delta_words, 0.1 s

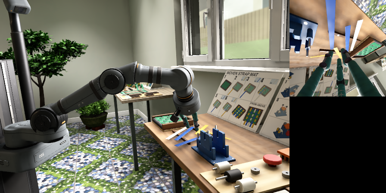R 192 308 939, 24 77 59, -97 18 16, 33. Base. Camera 384, -1 17 98, 100 8 0

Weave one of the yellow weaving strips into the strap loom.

R right 18 down 13 away 22 tipaway 1 ccw 2 tipright 3 B500500500
